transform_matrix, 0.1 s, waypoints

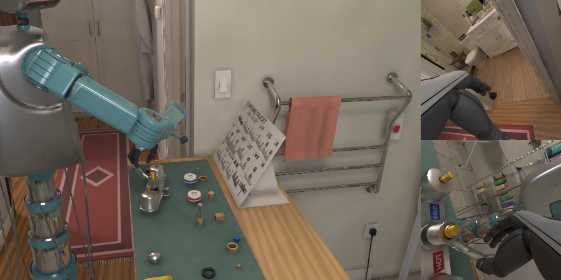R 331 -145 122, -2 37 -93, -100 0 3, 30, tips 15 24 125, 24 70 126, 7 69 125. L 371 336 162, 0 0 -100, -98 -20 0, 96, tips 15 12 123, 21 -106 124, 4 -106 125. Base. Camera -210 -1383 780, 52 76 -39, 83 -55 2
right matrix: -0.010 -1.000 -0.025 0.331 -0.930 0.001 0.367 -0.145 -0.367 0.027 -0.930 0.122; gripper: 0.030; thumb: 0.015 0.024 0.125; index: 0.024 0.070 0.126; middle: 0.007 0.069 0.125
left matrix: 0.198 -0.980 0.001 0.371 -0.980 -0.198 0.001 0.336 -0.001 -0.002 -1.000 0.162; gripper: 0.096; thumb: 0.015 0.012 0.123; index: 0.021 -0.106 0.124; middle: 0.004 -0.106 0.125
base: 0.000 0.000 0.000

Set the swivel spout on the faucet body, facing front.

right matrix: -0.286 -0.956 0.065 0.332 -0.910 0.292 0.293 -0.132 -0.299 0.025 -0.954 0.128
left matrix: 0.198 -0.980 0.002 0.372 -0.980 -0.197 0.001 0.336 -0.001 -0.002 -1.000 0.162
